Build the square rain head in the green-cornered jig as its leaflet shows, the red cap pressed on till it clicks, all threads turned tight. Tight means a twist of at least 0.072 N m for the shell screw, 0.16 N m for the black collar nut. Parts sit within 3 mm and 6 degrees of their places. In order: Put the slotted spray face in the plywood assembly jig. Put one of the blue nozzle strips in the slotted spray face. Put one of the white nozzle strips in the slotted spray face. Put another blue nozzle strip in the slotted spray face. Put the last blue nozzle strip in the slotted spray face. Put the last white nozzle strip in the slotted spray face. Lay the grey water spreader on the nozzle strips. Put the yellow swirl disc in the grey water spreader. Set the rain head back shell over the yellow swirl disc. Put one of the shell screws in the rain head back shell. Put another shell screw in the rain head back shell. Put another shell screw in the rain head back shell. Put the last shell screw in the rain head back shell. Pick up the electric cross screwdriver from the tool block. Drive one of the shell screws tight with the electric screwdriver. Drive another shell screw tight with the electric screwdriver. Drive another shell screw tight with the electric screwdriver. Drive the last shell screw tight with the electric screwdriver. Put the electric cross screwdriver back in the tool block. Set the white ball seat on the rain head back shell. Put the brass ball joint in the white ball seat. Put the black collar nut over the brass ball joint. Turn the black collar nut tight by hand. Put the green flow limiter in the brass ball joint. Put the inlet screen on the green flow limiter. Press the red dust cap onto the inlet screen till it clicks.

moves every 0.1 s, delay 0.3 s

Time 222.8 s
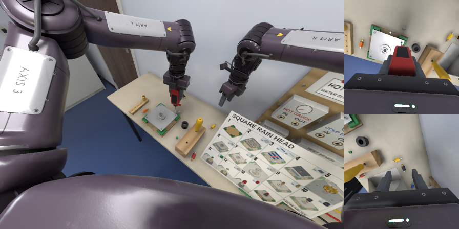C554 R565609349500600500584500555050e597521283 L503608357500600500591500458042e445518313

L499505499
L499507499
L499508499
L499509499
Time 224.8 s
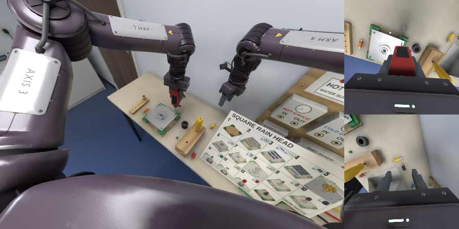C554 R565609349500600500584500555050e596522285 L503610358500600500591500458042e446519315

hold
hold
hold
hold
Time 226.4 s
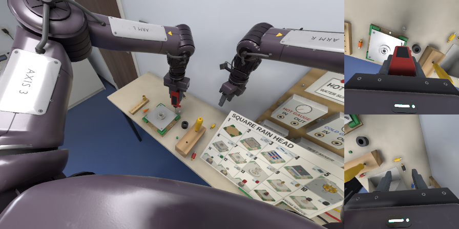C554 R565609349500600500584500555050e597521284 L503610358500600500591500458042e445519315

hold
hold
hold
hold
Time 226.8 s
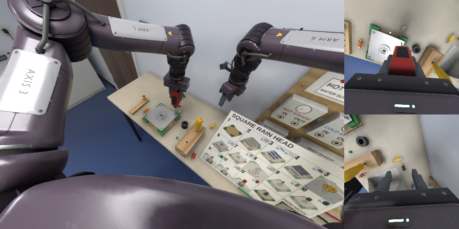C554 R565609349500600500584500555050e596521284 L503610358500600500592500460042e445519315

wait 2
L499503499500501500500
L499499498500499500500
L499498498500496500500
L499497498500493500500
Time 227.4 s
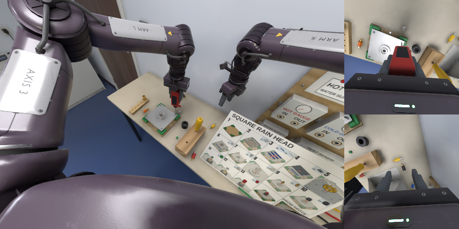C554 R565609349500600500584500555050e597521284 L503610358500600499592500460042e445519315

L499496498
L499495498
L499495498
L499495499500499500500
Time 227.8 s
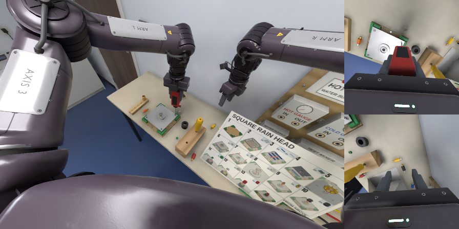C554 R565609349500600500584500555050e597521283 L503610357500600499594500466042e445519314

hold
hold
hold
hold
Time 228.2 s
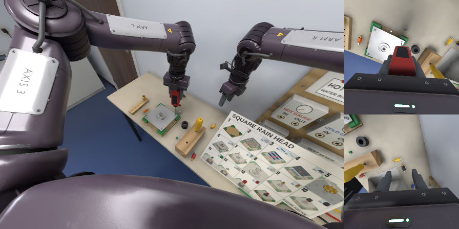C554 R565609349500600500584500555050e597521283 L503609357500600499594500467042e445519314

hold
L499498498
hold
hold
L498499498
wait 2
L501492492500503500500
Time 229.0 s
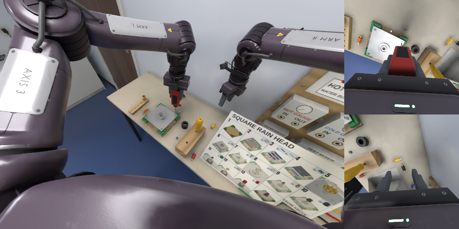C554 R565609349500600500584500555050e597521283 L503609357500600499594500467042e445519314

L504486484500506500500
L507483474501506499500
L509483465500506499500
L510483458500506500500e499487492
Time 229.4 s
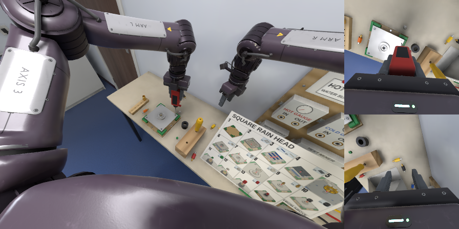C554 R565609348500600500584500555050e597521283 L504606354500600499593500463042e444517313

L512485454500506500500e503481488
L513486453500507500500e504482489
L513487454499507500500e505488493
L512489457499506500500
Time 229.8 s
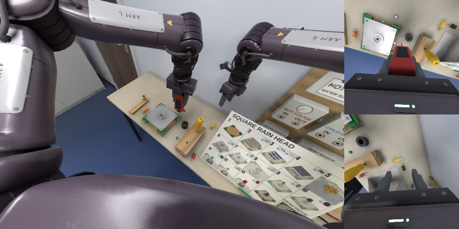C554 R565608349500600500584500555050e597521283 L509599337500600500589500454042e441510309

L510490461500506500500
L509491465500507500500
L508494469500507500500
L506501476499506500500
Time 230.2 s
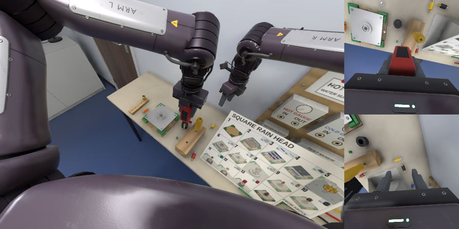C554 R565609349500600500584500555050e596521284 L515595319500600500584500446042e443505306

L503507484499506500500
L501510492500505500500
L499511497500503499500
L498506499
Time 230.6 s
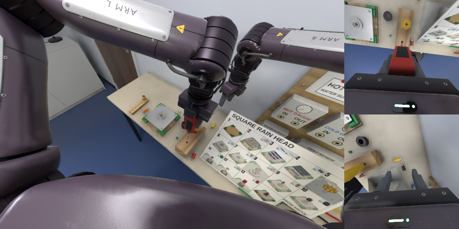C554 R565609349500600500584500555050e596521284 L518595309499600499578500438042e445505307

L498501499
hold
hold
hold
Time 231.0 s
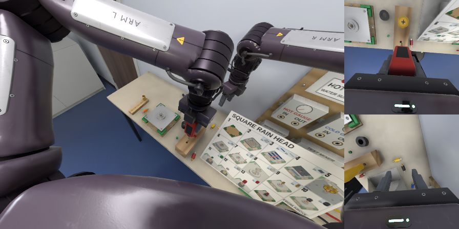C554 R565609349500600500584500555050e597521283 L518599308500600499577499436042e446507307

hold
L499498500
hold
L499499500
hold
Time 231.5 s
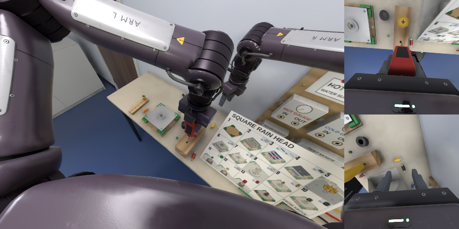C554 R565609349500600500584500555050e596521284 L518598308500600499576499436042e446507307

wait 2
L498504499501500500500
L497509500
L497511499
L498512499
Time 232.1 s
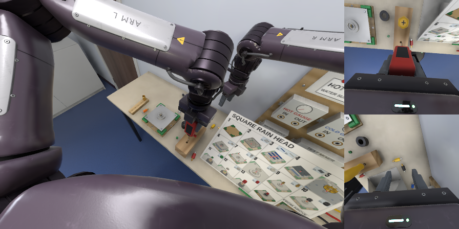C554 R565609349500600500584500555050e596521284 L518599308500600500577500436042e446507308

L498515499
L498517499e507507503
L499518498
L499518498
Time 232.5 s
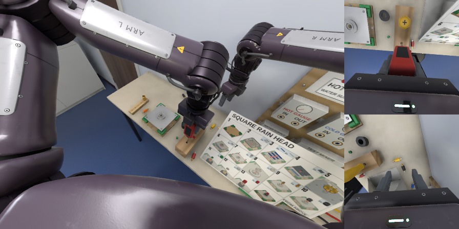C554 R565609349500600500584500555050e597521284 L517605309500600500577500436042e447510310

L499516499
L499513499
L498509499
L499506499
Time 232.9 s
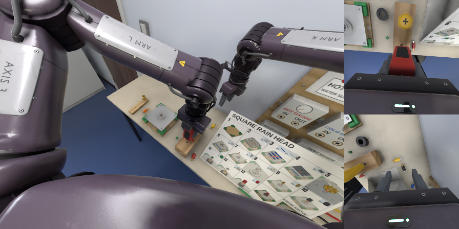C554 R565609349500600500584500555050e596521284 L517613309500600500576500436042e449514311

L499503499
hold
hold
L499500499500500500512
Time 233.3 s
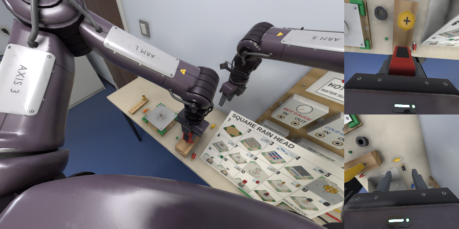C554 R565609349500600500584500555050e596521283 L517618309500600500576500436042e450516312

hold
hold
hold
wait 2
R499492497e496494500 L498492499
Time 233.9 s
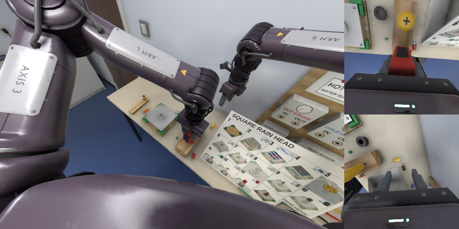C554 R565609349500600500584500555050e596521284 L517618309500600500576500436044e450516313

R498479494e495483494 L498478499
R497465490e496477489 L499465498
R498455486e494472485 L499455498
R498451484e491468482 L496453495
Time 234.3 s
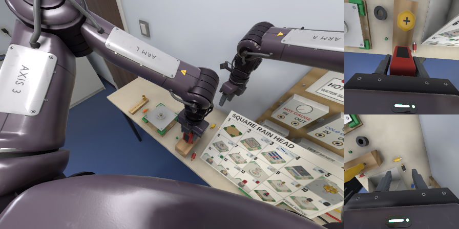C554 R565607348500600500584500555050e596518282 L517616309500600500576500436054e449513311

R498451485e488467481 L491457490
R498456487e486470482 L482477483
R498464489e488477485 L473506475
R498475492e492487492 L469527471
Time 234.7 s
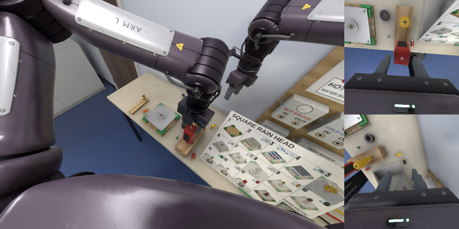C554 R564587343500600500584499555050e594504273 L516597308500600500576500436054e443504306

Re495496498 L470535471
R500498499 L475540474
R500500499 L481542480
R500499499500500501500 L487540485e507518512
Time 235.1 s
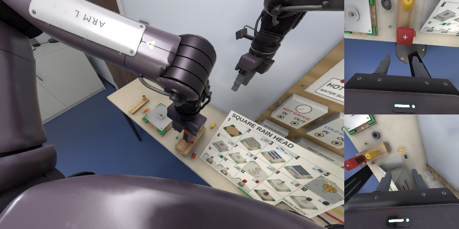C554 R564574339500600500584499555050e591497268 L506601297500600500576500436054e435508308

L492535491
L496524495
R499500498 L498510498
hold
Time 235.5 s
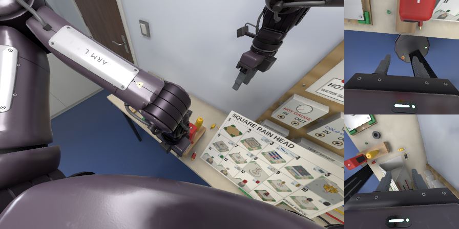C554 R564574339500600500584500555050e591497268 L498619289500600500576500436054e437516313

hold
hold
B499498499
L500500499 B497493495
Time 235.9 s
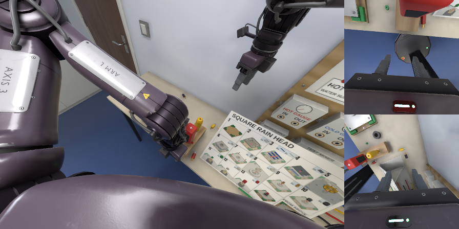C554 R564574339500600500584500555050e591497268 L497623289500600500576500436054e438518314

B493484489
B489475482
B485467477
B481460472
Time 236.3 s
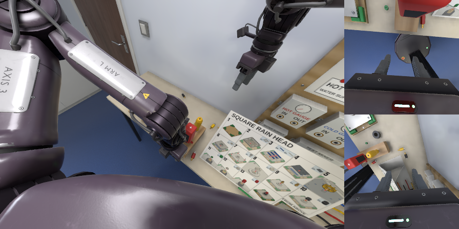C554 R564574339500600500584500555050e594497266 L498623289500600500576500436054e441518313

B478455468
B476450465
B475446462
B473443460
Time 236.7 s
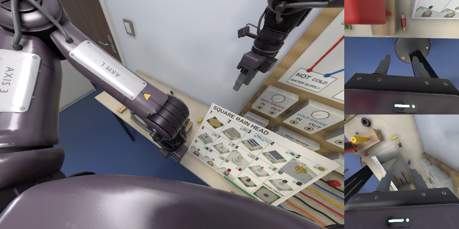C554 R565574339500600500584500555050e595497264 L498623288500600500576500435054e443518312

B472442458
B472441458
B472442458
B473444460
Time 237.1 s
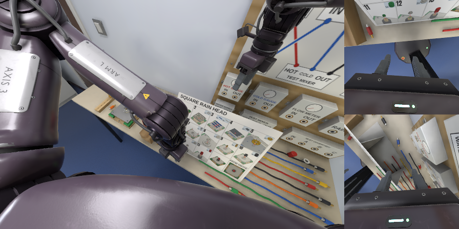C554 R564574339500600500584500555050e595497264 L498623289500600500576500436054e443518312

B474447462
B477452466
B480457470
B483463474
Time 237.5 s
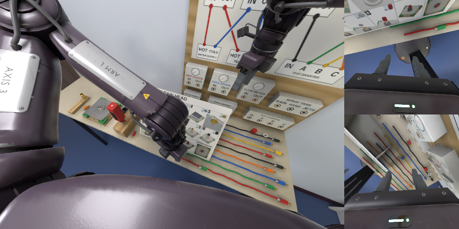C554 R564574339499600500584501555050e594497265 L497623289500600500576500436054e441518313

B486470479
B490479484
B494487490
hold
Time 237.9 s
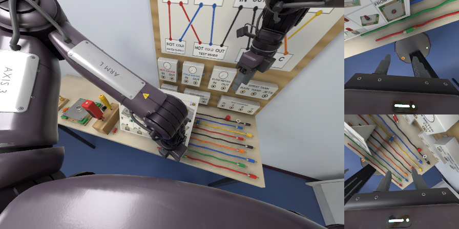C554 R563574340499600500584501555050e591497267 L497623289500600500576500436054e439518314

hold
hold
hold
hold
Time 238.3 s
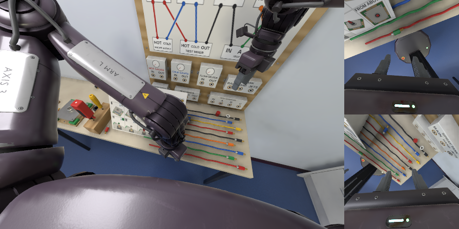C554 R563574340499600500584501555050e590497269 L497623290500600500576500436054e436518315

hold
hold
hold
hold
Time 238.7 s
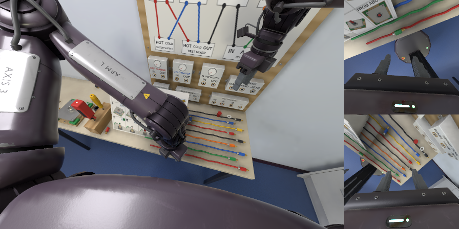C554 R564574339500600500584500555050e591497268 L498623289500600500576500436054e438518314

R504509503503502502487
R510520506506503504500
R515531508507504504500
R517539509508504504500
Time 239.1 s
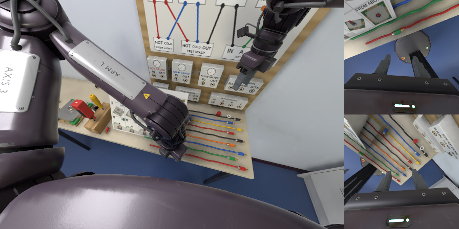C554 R564574340499600501584500554050e593498268 L498623289500600500576500436054e438518314

R517544510508504504500e531536501
R517546510508504504500e531542501
R517546510508504504500e527543499
R517546510508504504500e522540498
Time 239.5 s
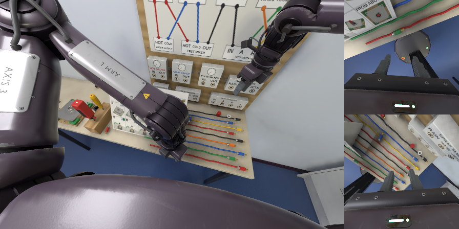C554 R571589344493599511587500549037e606510267 L497623289500600500576500436054e438518314

R517546510508504503500
R517545511509504503500
R517545510509504503500e512534496
R517545510508504503500
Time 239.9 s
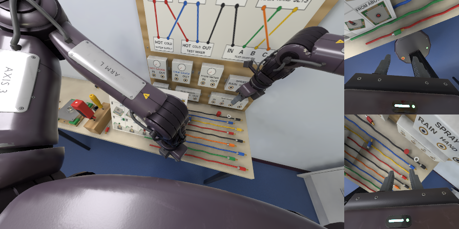C554 R579611349488597523590501544037e616527265 L497623289500600500576500436054e438518314

R517544510508504503500
R515541510509503503500
R512536508509503503500
R509530507508504503500
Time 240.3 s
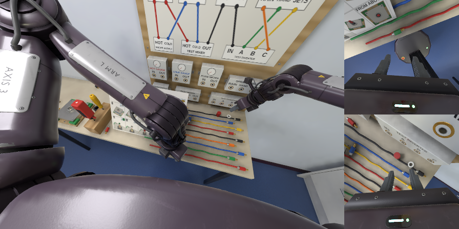C554 R587631354486593535593500538037e620540263 L497623289500600500576500436054e438518314

R504524507507503502500
R498518507506502502500
R497509505504501501500
R498502502
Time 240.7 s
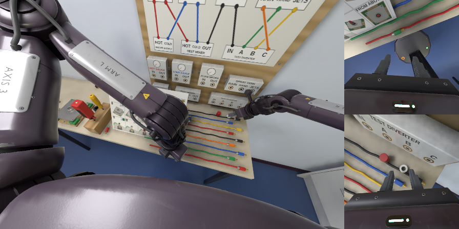C554 R593647357484587546595500533037e621548262 L497623289500600500576500436054e438518314

R498499500501500500500
hold
R499499499
R498503501
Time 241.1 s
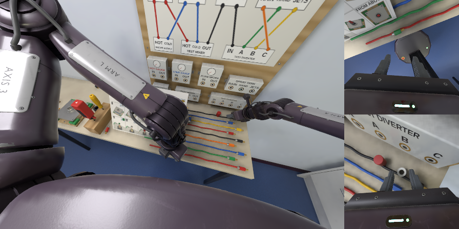C554 R592651359484585550595500531037e621550263 L497624289500600500576500436054e438518314

R497508504500501500500
R497509505
R497507504
R498503502
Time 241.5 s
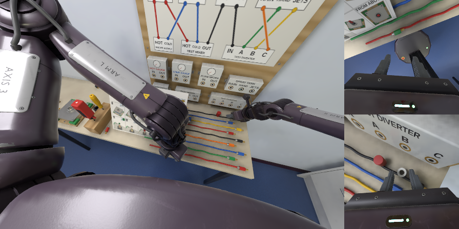C554 R592652360484585550595500531037e620551265 L497623289500600500576500436054e438518314

hold
hold
R499498499500500500494
hold
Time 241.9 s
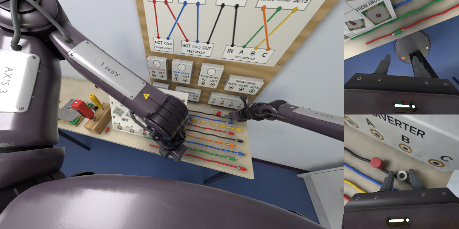C554 R591655362484585550595500530037e619552266 L497624289500600500576500436054e438518314

hold
hold
hold
R499499499500500500494
hold
